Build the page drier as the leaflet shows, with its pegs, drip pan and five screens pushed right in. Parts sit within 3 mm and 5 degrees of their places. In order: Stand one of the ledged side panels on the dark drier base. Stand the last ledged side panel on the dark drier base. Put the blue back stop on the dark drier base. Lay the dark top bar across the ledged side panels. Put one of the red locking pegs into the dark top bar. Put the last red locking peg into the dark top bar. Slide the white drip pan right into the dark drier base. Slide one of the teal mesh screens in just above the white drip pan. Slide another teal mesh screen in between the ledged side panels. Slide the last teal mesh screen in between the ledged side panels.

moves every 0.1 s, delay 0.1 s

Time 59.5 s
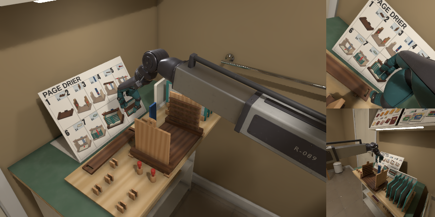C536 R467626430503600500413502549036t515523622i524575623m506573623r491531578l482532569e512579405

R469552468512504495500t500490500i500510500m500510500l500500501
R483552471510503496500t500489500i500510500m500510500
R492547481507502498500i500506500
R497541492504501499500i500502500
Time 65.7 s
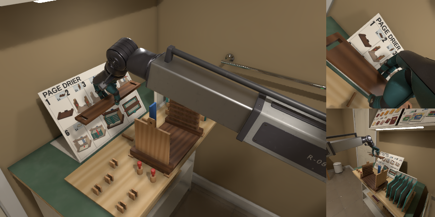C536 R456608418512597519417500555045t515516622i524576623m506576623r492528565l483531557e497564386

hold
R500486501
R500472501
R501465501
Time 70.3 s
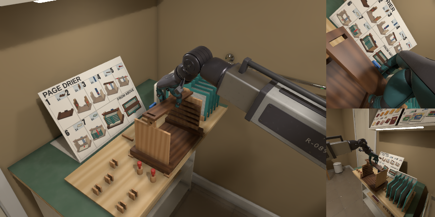C536 R508615427515597520417501556045t515516622i524575623m506576623r492529565l483531557e544571389

hold
hold
R500499500
R500499500501500500500
R499499500503500499500
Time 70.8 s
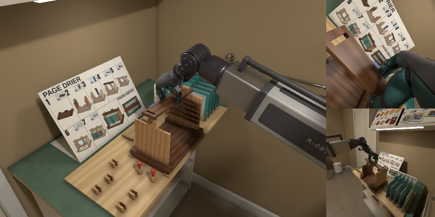C536 R508614427517596522417502556045t515516622i524575623m506576623r492529565l483531557e544570388

R499500500505500497500
R499500499506501497500
R499500499506501497500
hold
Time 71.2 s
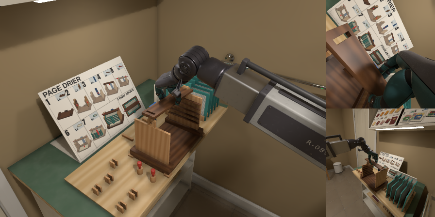C536 R508614427520594529417500556045t514516622i524575623m506576623r492529565l483531557e542571384

hold
hold
R500499501502500498500
R500499500505500497500
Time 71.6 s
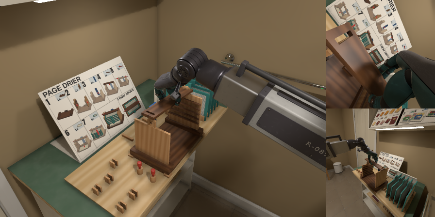C536 R508614427522592532417500556045t514516622i524575623m506576623r492529565l483531557e541572384

R499500499506501497500
R499500499506501497500
Rt503519496r500500498
hold
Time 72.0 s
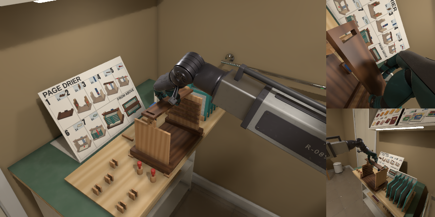C536 R507614426525589538418499557045t514516622i524575623m506576623r492529565l483531557e540573381

hold
R500499500502500498500
R500499500504500497500
R500499500506500496500
R500499499505500496500
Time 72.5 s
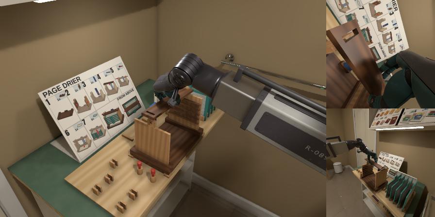C536 R508613426528587541418499557045t515516622i524575623m506576623r492529564l483531557e539574379

R500499499503501498500
hold
hold
R500500501503500498500
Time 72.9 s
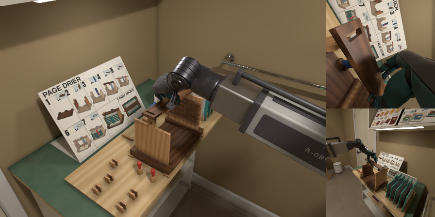C536 R508613426530584545418499557045t515516622i524575623m506575623r492529564l483531557e538574377

R499500500505500497500
R499500500506500497500t503519496i498489498m500493498
R499500500506500498500t503521496i498485498m500494499
hold
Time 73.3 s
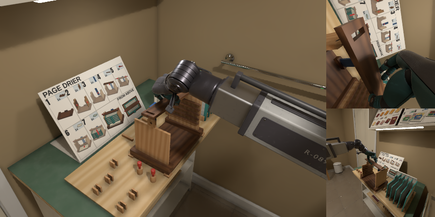C536 R508613426533580551418498557042t516517622i524576623m506571622r492529564l483531557e537577375

R500499500
R500499500500501499500
hold
R500499501500500500500
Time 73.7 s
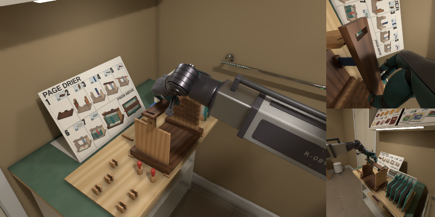C536 R508613426534579552418497557042t516517622i524576623m506571623r492529564l483531557e537577374

R500499501
hold
hold
R500502501
R500505501
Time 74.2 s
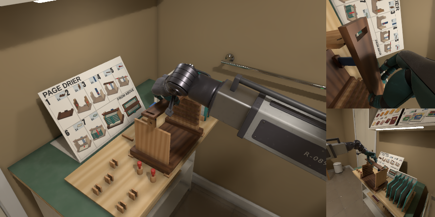C536 R507613426533578552418497557042t516517622i524576623m506571623r492529564l483531557e537577374

R500506501
R500505501
R501504502
R502504503
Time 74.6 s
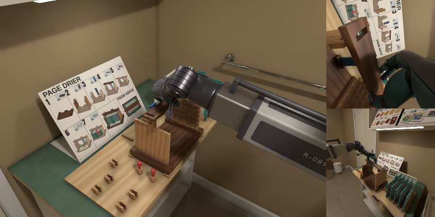C536 R507615426533578552418497557042t516517622i524576623m506571623r492529564l483531557e537579374

R503502504
R503500504
R502499503
R500500502
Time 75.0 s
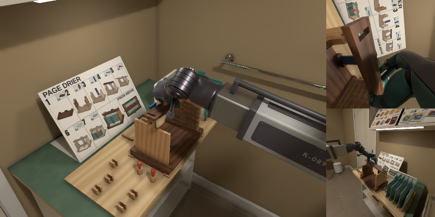C536 R509617428534578552418497557042t516517622i524576623m506571623r492529564l483531557e538580375

hold
Rt501521495m500494498
hold
R500502501
R500504500501500501500
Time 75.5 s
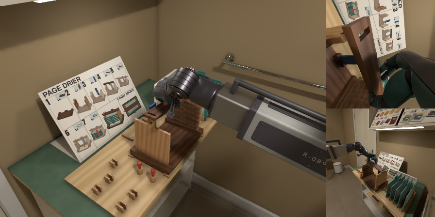C536 R509617428534578552418497557042t516517622i524576623m506571623r492529564l483531557e537580375

R500505500
R500506501501500501500
R500507501
R500507500500500501500
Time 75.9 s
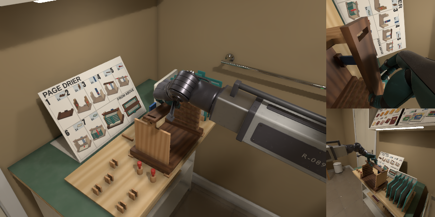C536 R508619428533578553418496557042t515517622i524576623m506572623r492529564l483531557e538582375

R500506499
R499505499500500501500
R499505499500500501500
R499505499500500501500
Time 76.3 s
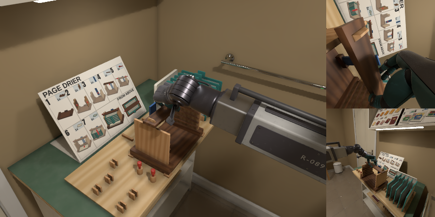C536 R508621427532578553418494557042t515517622i524576623m506572623r492529564l483531557e538584374

R500504500
hold
hold
R500501502500500500500t502516497i498488499m500495499
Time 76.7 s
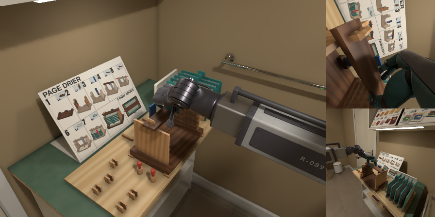C536 R508623427531578554418493557042t515517622i524576623m506572623r492529564l483531557e538586373

Rt501505499i499496500m500498500r500500499
Rt500499500i500501500m500501500r500500499l500500499
Rr499500500l500500499
Ri500501500m500502500r499500500l500500501
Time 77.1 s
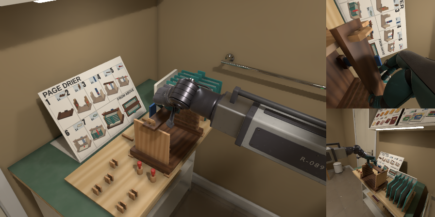C536 R508623427531578554418493557044t515515622i524578623m506571622r492529564l483531556e538586374

Rt500499500i500501500m500503500r500500501l500500501
Rt500497500i500503500m500505501r501500500
Rt500494499i500506499m500511500r500500503l500500502
Rt500493499i500508499m501516500r499501505l500500508
R500500501t500494500i500507500m501515500r499501505l500499508
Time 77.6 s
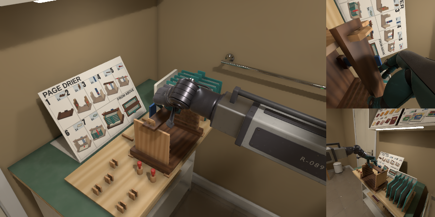C536 R508623427531578554418493557054t515511622i524582623m506579623r492529566l483531558e538586374

Rt500498500m500506500l500501507
Ri500501500r500501503
R500498501m500498500r500501503l500501503
R500486501r500501503
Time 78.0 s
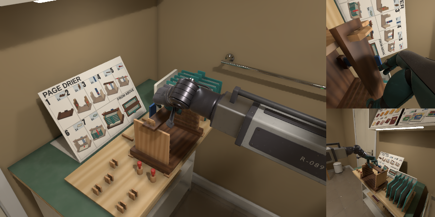C536 R508622427531578554418493557064t515508622i524587623m506588623r492530573l482531565e538585374

R500475501r500501503l500501502
R500479501r500501503l500501502
Rl500501502
Rr500500502l500501504
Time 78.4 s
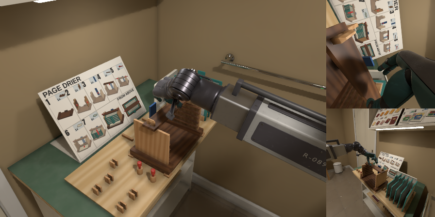C536 R508615427531578554418493557064t515508622i524587623m506587623r492531577l482532568e538580374

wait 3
Rt500499500i499501500m500499500
Rt500496500i498505499m499489498
Rt500489501i495511498m498470489
Rt500485500i494514496m499458477
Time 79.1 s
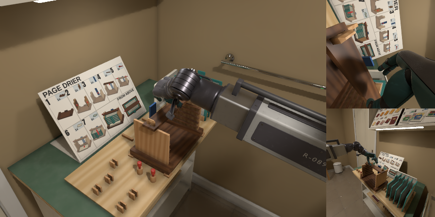C536 R508615427531578554418493557064t515507622i523589623m506585622r492531578l482533571e538580374

Rt500486500i494511497m501462469
Rm502477475
Rm501491486
Rm500497494
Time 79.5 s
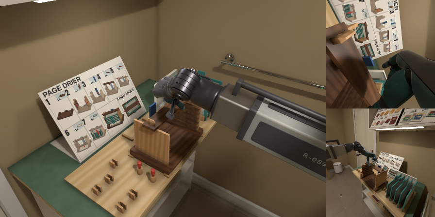C536 R508615427531578554418493557064t515491622i516602619m506539593r492531578l482533571e538580374

hold
R496497492500499501500t500503500i499497501
R488491476501498502500t500505500i499496501
R480486458503496503500t500508500i499493502
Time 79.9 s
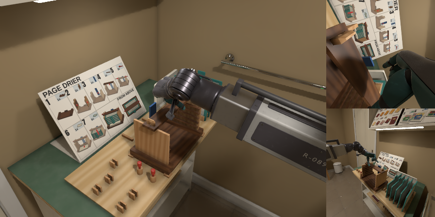C536 R507614424530578554418492556062t515492622i516601619m506537587r492531578l482533571e537579370

R474484446504495504500t500509500i500492502
R472493440504494503500t500511500i500492502
R474509439503494500500t500511500i500491502
R480530445502495497500t500511500i500491502
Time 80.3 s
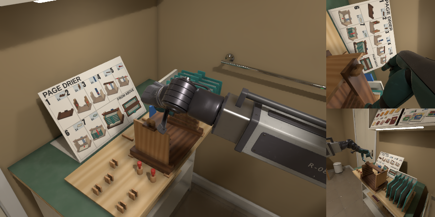C536 R497610405523577560415486550049t515501622i515593621m506536587r492531578l482533571e534578355

R488549456500497494500t500509500i500490501
R496562468499499492500t500507500i500489501
R503568478499501491500t500505500i500489500
R506564485499501492500t500504500i500489500
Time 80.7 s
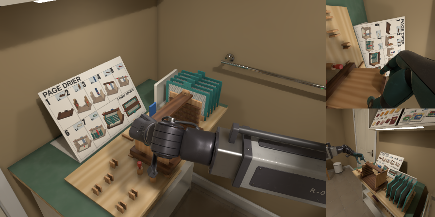C536 R492631384527573563412493546030t515513622i515580623m506536587r492531578l482533571e529597337

R505554491500501494500t500505500
R503536496500501496500t500506500i500494500
R501517500t500507500
R501504501t500507500
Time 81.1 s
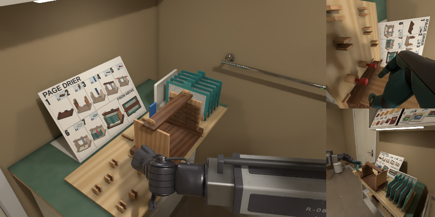C536 R494650380533570563412499548020t515518622i516571623m506536587r492531578l482533571e528609334

Rt500502499i500495499m500500499l501500500
Rt500501500i499500500
R500506502t500501500
R501517502t500503500
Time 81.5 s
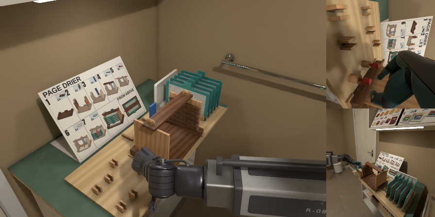C536 R494651380534570563412500548013t515523622i515567623m506536586r492531578l482532570e528610334

R501520502i501498500m500500501
Rt500506499i501493499
R500503501t500505500
Rt500505500
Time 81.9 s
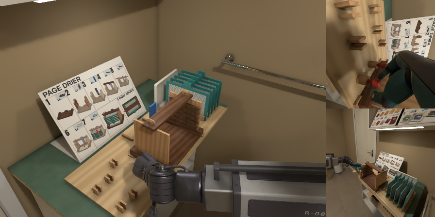C536 R494657381534570563412500548008t515528622i516565623m506536587r492531578l482532570e528615334

Rt500504500i500501500
Rt500504500
Rt500504500
Rt500504500
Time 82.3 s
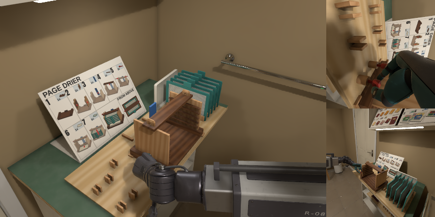C536 R494657380534570563412500548003t515532622i516564622m506536587r492531578l482532570e528615334

Rt500504500i500501500
Rt499504500i499506501
Rt499502500
Rt500504498i500499500m500500499r500500499
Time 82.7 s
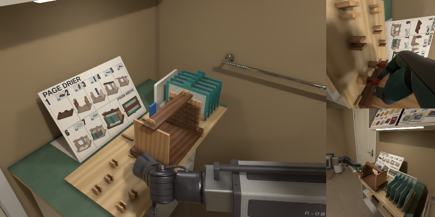C536 R494657380534570563412500548000t515537622i515568623m506536587r492531578l482532570e528615334

Rt501509496i501490498m501498496r500499496l501499497
Rt502512494i502486497l501499496
Rm500498496r500499496l502499496
R499493501t501511496m500498496r500499496l502499496
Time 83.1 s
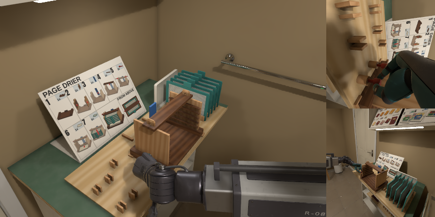C536 R495657380534570562412500548000t515539621i516565622m507535585r492531576l482532568e528615334

R499479501m500498496r500499496l501499496
R502465502496501501500m500498496r500499496l501499496
R507456503490503501500m500499496r500499496l501499496
R513448505484505501500m500499496r500499496l501500497
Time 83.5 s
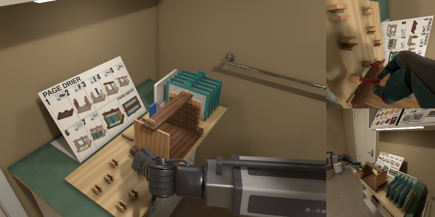C536 R495649380534572561412500548000t516539621i516565622m507533581r492529572l483530563e528608335

R521440506479506502500m500499496r500499496l500500497
R530440513475506503500m500499496r500499496
R537446524474506504500m500499496r500500496l500501498
R539457538475506505500m500499496
